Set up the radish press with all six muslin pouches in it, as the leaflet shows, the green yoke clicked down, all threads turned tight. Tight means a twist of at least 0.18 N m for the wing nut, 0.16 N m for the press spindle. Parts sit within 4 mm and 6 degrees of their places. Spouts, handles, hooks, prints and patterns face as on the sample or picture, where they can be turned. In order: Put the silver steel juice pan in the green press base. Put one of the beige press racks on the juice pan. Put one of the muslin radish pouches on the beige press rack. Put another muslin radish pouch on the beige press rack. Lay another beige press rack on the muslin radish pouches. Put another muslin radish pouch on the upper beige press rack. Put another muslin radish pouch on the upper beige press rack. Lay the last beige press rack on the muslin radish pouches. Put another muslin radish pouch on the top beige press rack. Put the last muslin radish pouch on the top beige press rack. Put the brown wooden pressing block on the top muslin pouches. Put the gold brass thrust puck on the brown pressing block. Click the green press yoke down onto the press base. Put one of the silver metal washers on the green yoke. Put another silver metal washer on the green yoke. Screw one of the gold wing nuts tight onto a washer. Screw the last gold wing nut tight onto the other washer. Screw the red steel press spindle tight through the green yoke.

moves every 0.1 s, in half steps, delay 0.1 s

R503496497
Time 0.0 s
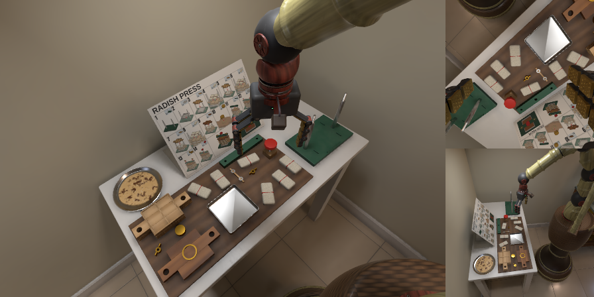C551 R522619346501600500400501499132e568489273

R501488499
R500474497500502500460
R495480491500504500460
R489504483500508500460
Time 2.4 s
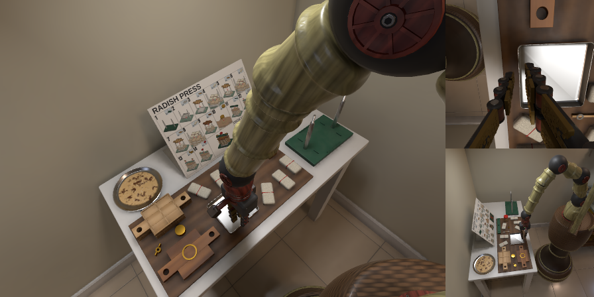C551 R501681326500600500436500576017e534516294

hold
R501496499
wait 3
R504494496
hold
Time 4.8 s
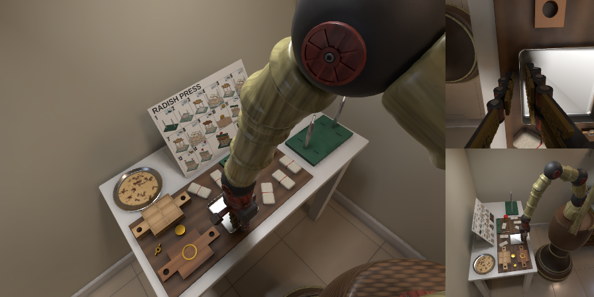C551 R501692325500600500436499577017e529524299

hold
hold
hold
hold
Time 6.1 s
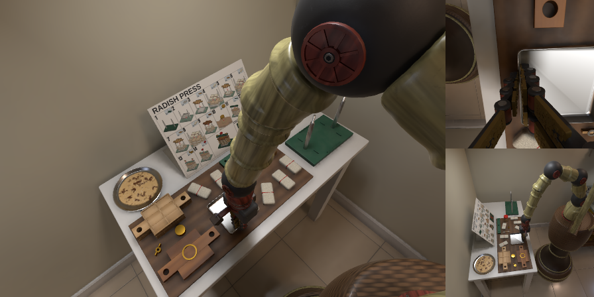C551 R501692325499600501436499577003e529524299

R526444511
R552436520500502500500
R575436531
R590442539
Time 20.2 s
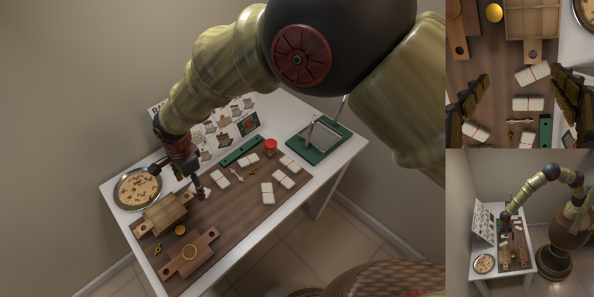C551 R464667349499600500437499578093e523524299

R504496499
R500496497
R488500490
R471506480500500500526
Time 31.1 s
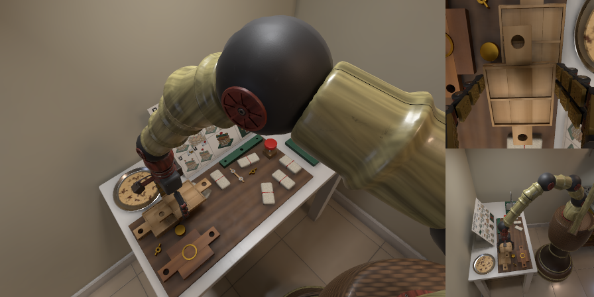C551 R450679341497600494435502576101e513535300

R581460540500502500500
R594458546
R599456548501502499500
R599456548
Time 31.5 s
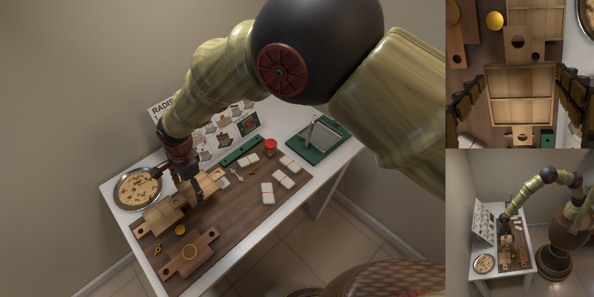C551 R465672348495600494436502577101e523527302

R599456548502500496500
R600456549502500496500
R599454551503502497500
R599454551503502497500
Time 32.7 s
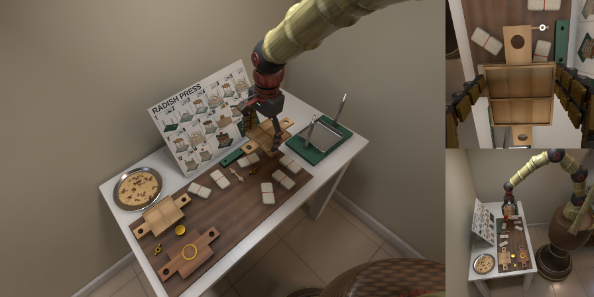C551 R524647380497600497438500578101e559510307

R603478552503500497500
R604490554502500496500
R606494552503502497500
R606496552503502497500
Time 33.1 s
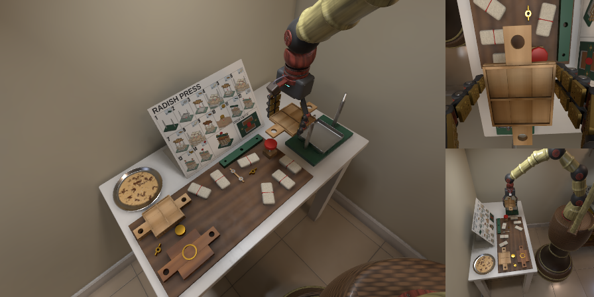C551 R545643391498600498438500579101e568509311

R606496552
R601496551503500497500
R594496546
R578498537503502497500
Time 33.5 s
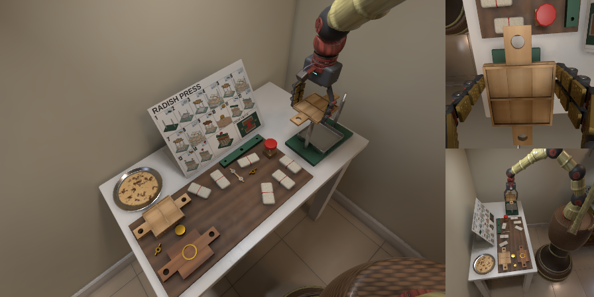C551 R566643402499600499439500579101e577512316

R560496529
R538500517
R522498509
R510500502
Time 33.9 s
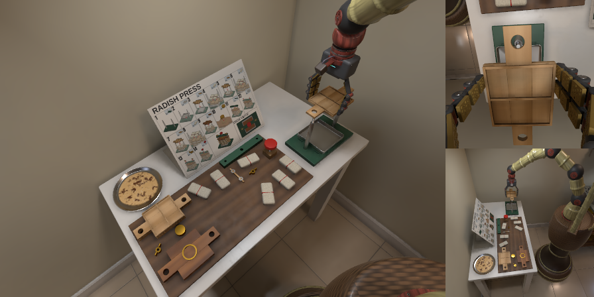C551 R579643408500600500440500580101e582514320

R504498499
hold
hold
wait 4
R503512500499500499500
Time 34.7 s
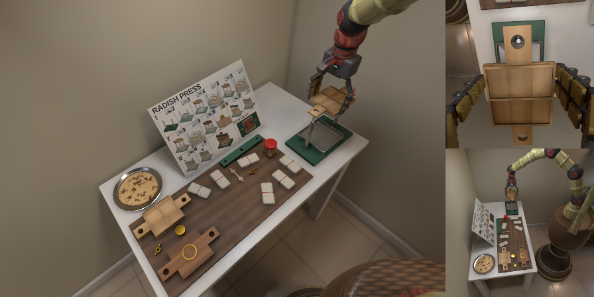C551 R580643409500600500440500580101e583515321

R503530500496500498500
R503546500496500498500
R503546500
R503538497
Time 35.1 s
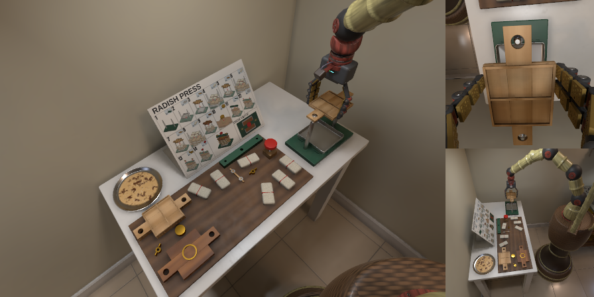C551 R580650410501600498440502580101e582519324

R503526497
R503518497
R502514496
R501506499
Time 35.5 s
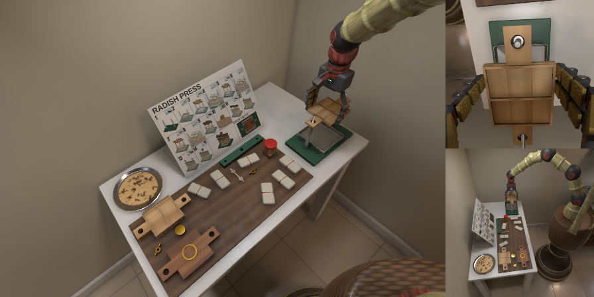C551 R580657409501600498440502580101e582522327

hold
R501496499
hold
R503498497
R503512497
R501528499
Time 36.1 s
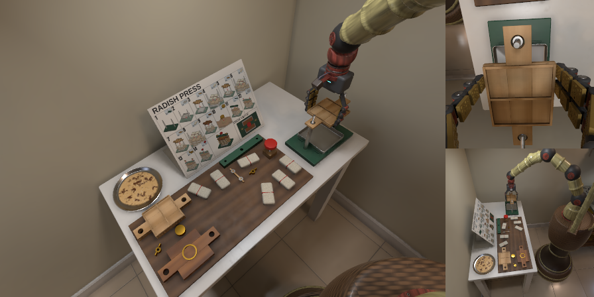C551 R580658409501600498440502580101e582523327

R501548499
R501562499
R501568499
R501566499
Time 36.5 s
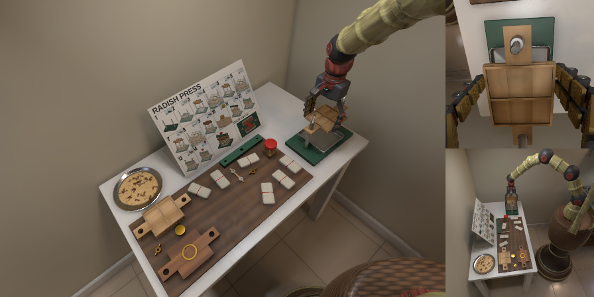C551 R580667409501600498440502580101e582528331

R503562497
R503556497
R503544497
R501528499
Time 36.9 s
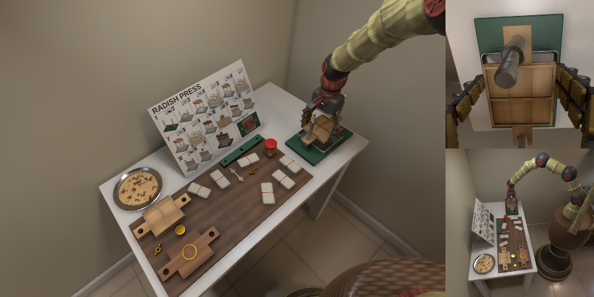C551 R580681409501600498440502580101e582536336

R501518499
R501512499
hold
hold
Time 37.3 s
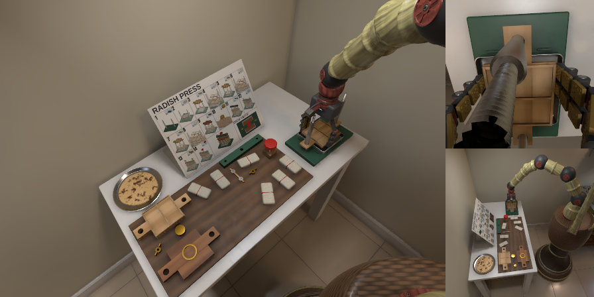C551 R580686409501600498440502580101e582540338

R503498497500500500500
hold
R503498497500500500513
hold
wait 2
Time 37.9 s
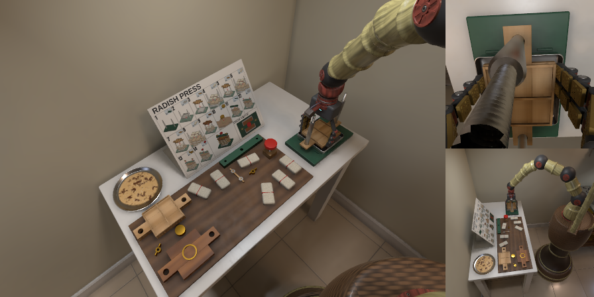C551 R580686409501600498440502580102e582540338

hold
hold
hold
hold
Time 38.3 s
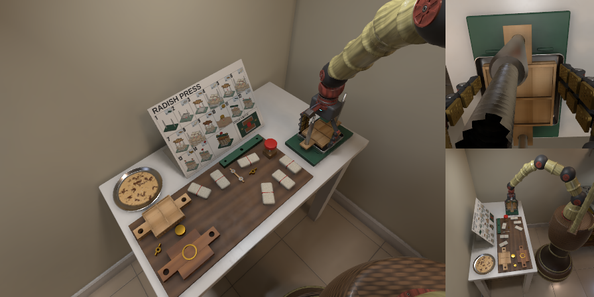C551 R580686409501600498440502580115e582540338

R500480497
R497462494500500500486
R487444482
R473444465
R453458443
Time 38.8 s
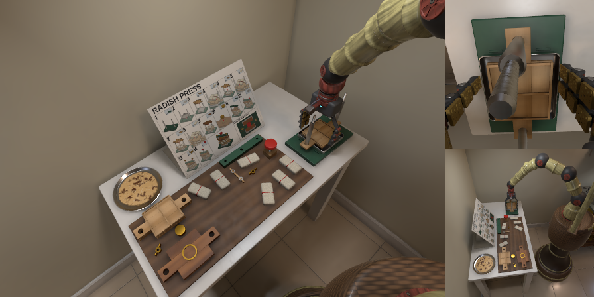C551 R579681408501600498440502580115e581535335

R436478425500498500500
R428492417501496501500
R427492415
R427496412500498503500
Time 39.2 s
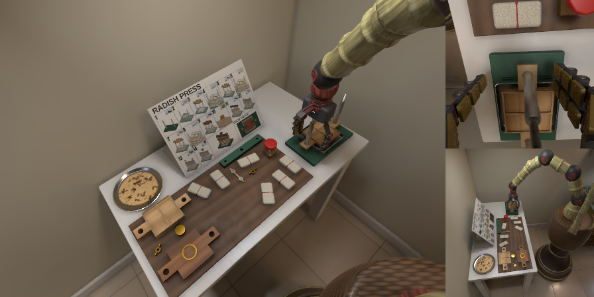C551 R567675395502600500439501579101e575526326

R428500414500498503500
R432512421
R439522428499498501500
R453526443
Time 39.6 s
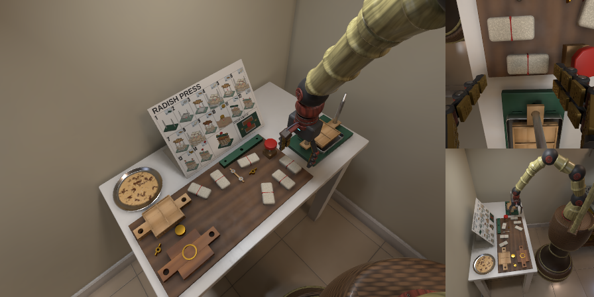C551 R552676378501600501438500578101e567520318

R466522458500498503500
R480514472
R488508484
R495502491
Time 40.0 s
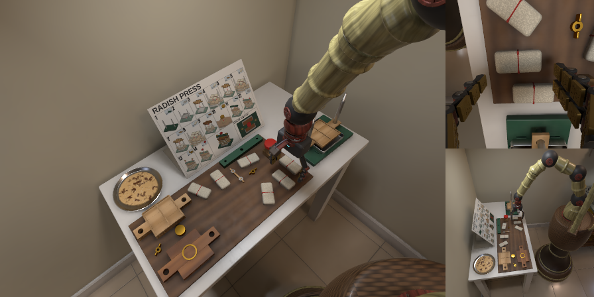C551 R544681369500600501436500577101e562522316

hold
hold
hold
R500508494
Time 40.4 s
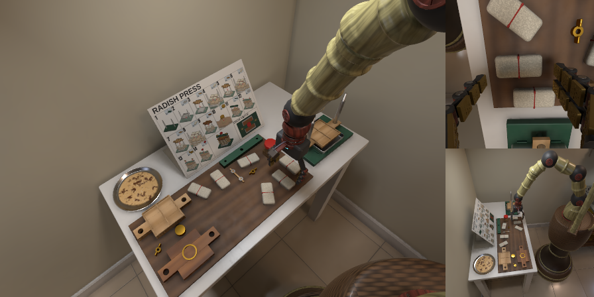C551 R543682368500600500437500577101e561522316

R499520493
R498532491
R497532494
R500530494
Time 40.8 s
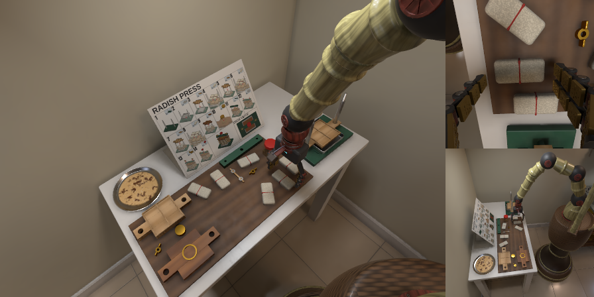C551 R542687367500600500437500577101e560525318

R501522499
R503516497
R501510499
R501504499
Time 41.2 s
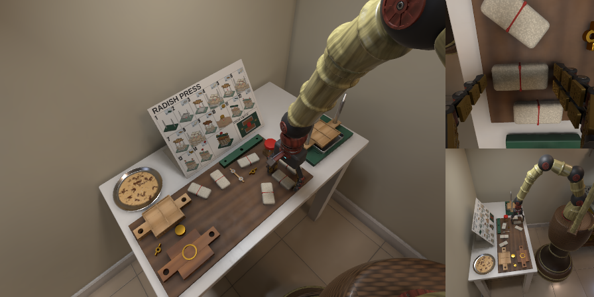C551 R542692367500600500437500577101e559529321

hold
hold
R500496497500502500480
hold
R501498499
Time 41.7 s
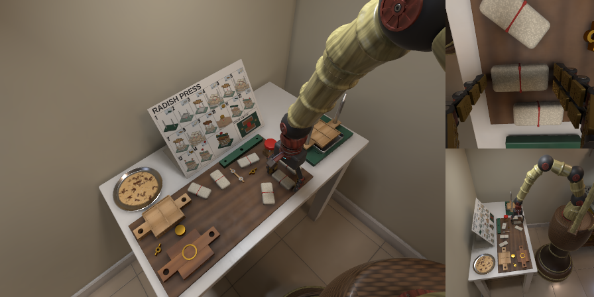C551 R542692367500600500437500578101e559529321

hold
hold
hold
hold
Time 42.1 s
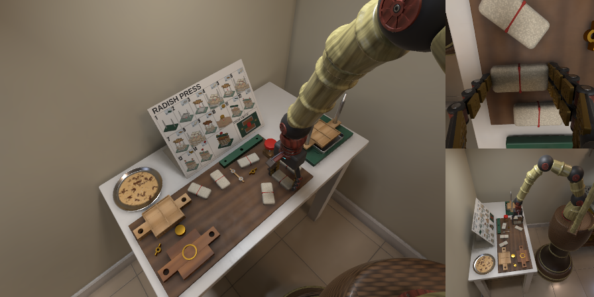C551 R542693367500600500437500578084e558529321

hold
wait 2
R501480499
R504460502
R514432512
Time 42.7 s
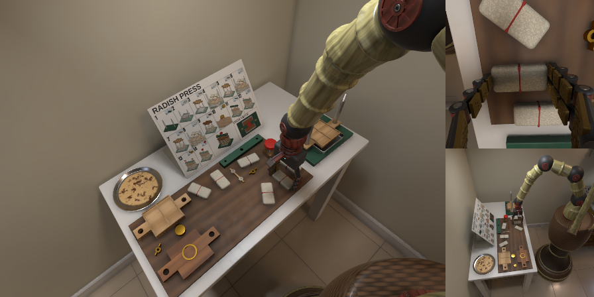C551 R542692366500600500437500578082e559529321

R527416521
R540404537
R548402546
R549402550
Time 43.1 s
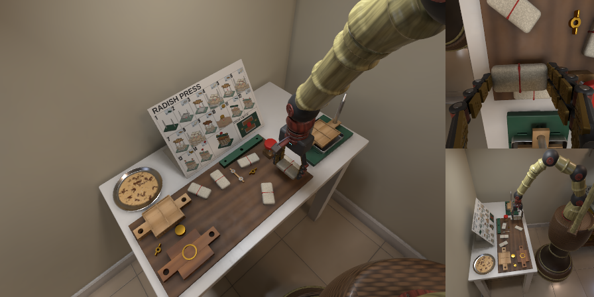C551 R547677371500600501437499578082e564519315

R549400550
R550400551
R552402550500502500500
R555408550
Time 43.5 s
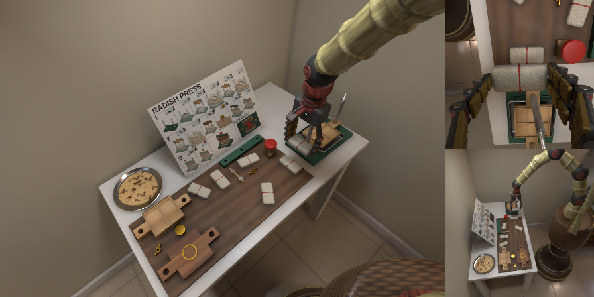C551 R556657382499600500437499578082e572511310

R559416557
R568442568501502499500
R575476575
R575518575
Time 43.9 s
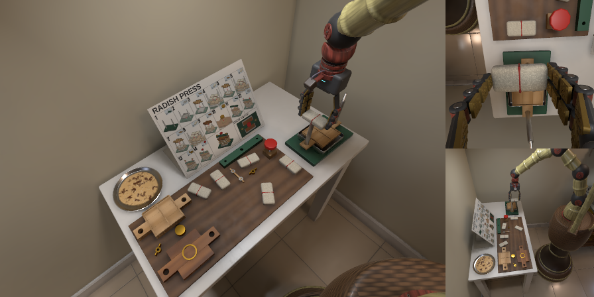C551 R568641394499600501438499579082e578508310

R571548571
R560576556500502497500
R551590546501502499500
R541596538
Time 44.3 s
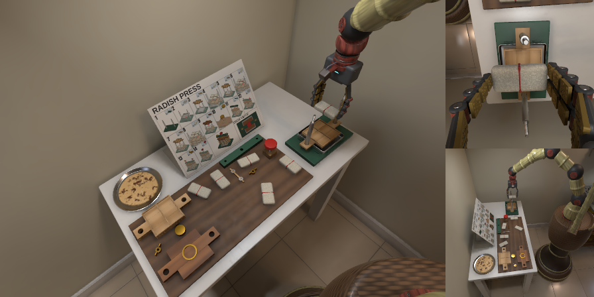C551 R582649408500600500439500579082e584518323

R538590535
R530574527
R523558519
R512538510
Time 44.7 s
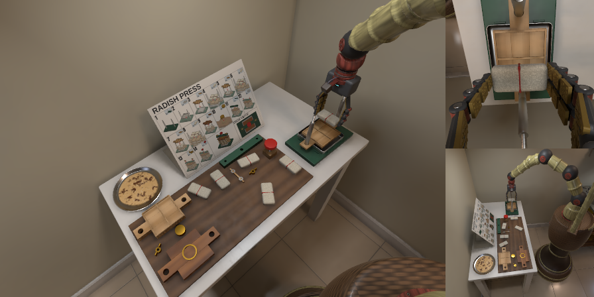C551 R590668416500600499439500579082e588531334

R504524502
hold
hold
hold
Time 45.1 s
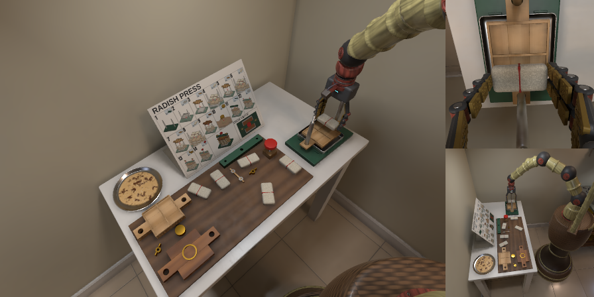C551 R592674418500600500439500579082e589536337

R501498499
hold
hold
hold
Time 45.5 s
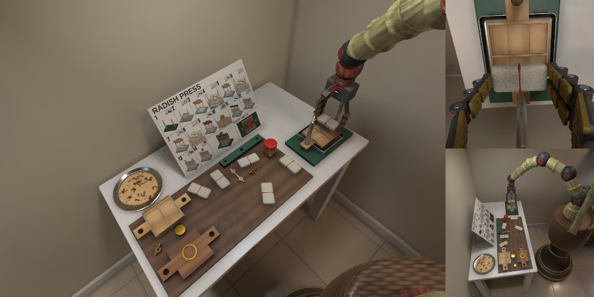C551 R591674418500600500439500579082e589536337

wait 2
R500510497
R500526497
R500534497
R501526499
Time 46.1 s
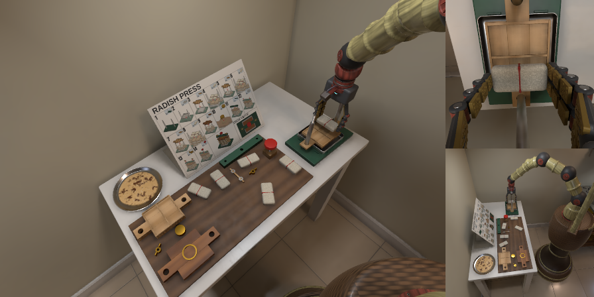C551 R591677418500600500439500579082e589538338

R501518499
R501512499500500500510
R501506499
hold
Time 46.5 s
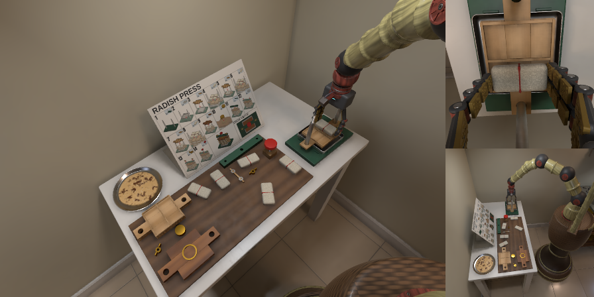C551 R591682418500600500439500579082e589541340

hold
hold
hold
hold
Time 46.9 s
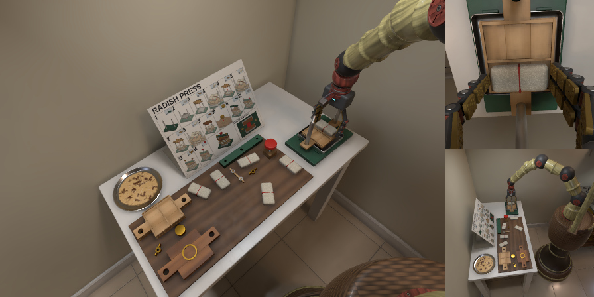C551 R591683418500600500439500579092e589541340

hold
R499478496
R495454494500500500509
R478426488
R460412480
R442406472
